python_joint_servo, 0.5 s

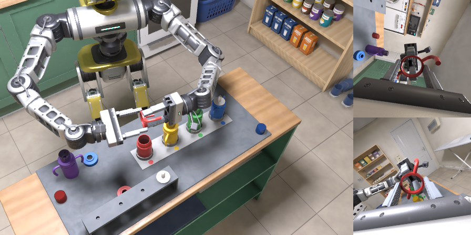R joints 83 29 -81 62 -10 59 -68, 569 -5 300, -1 100 -1, 94 1 -34, 59. L joints 68 31 -56 74 -38 50 22, 570 14 299, 14 -99 -1, 3 0 100, 57. Torso joints 391. Base. Camera 1234 -151 1185, -57 23 -79, 33 94 4
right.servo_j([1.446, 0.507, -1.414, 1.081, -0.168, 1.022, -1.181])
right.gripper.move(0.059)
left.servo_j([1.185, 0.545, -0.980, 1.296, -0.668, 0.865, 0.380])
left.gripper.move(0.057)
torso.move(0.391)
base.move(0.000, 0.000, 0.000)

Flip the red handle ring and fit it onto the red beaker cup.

right.servo_j([1.447, 0.508, -1.414, 1.082, -0.168, 1.022, -1.181])
right.gripper.move(0.049)
left.servo_j([1.185, 0.544, -0.979, 1.294, -0.668, 0.866, 0.379])
left.gripper.move(0.076)
